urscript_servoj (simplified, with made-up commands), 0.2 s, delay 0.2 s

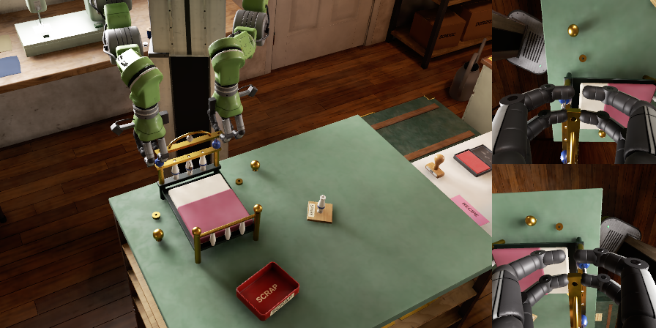R joints -17 -13 63 62 119 149 -68, 472 -76 181, 0 0 -100, -91 -42 0, 8, tips 18 -17 128, 18 8 127, -18 15 130, -18 -14 130. L joints -15 -42 79 76 59 -147 -81, 381 119 182, 0 0 -100, 90 43 0, 8, tips 18 17 129, 18 -7 127, -18 -15 130, -18 15 130. Torso joints 844. Base. Camera 1485 97 1117, -72 5 -69, 4 100 3
right: servoj([-0.3001, -0.2190, 1.1007, 1.0892, 2.0833, 2.5946, -1.1930])
right: rq_move(238)
right: set_thumb([0.018, -0.017, 0.128])
right: set_index([0.018, 0.008, 0.127])
right: set_middle([-0.018, 0.015, 0.130])
right: set_ring([-0.018, -0.014, 0.130])
left: servoj([-0.2544, -0.7411, 1.3746, 1.3244, 1.0348, -2.5628, -1.4104])
left: rq_move(238)
left: set_thumb([0.018, 0.017, 0.129])
left: set_index([0.018, -0.007, 0.127])
left: set_middle([-0.018, -0.015, 0.130])
left: set_ring([-0.018, 0.015, 0.130])
set_torso([0.844])
set_base([0.000, 0.000, 0.0000])

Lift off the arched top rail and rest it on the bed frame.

right: servoj([-0.3269, 0.2176, 0.8652, 0.8147, 2.2085, 2.4343, -1.0415])
right: set_index([0.018, 0.007, 0.126])
right: set_middle([-0.018, 0.008, 0.126])
right: set_ring([-0.018, -0.006, 0.127])
left: servoj([-0.1050, -0.4158, 1.3378, 1.0282, 1.0096, -2.5369, -1.5826])
left: rq_move(239)
left: set_middle([-0.018, -0.007, 0.126])
left: set_ring([-0.018, 0.008, 0.126])
set_torso([0.835])
set_base([0.000, 0.000, 0.0001])
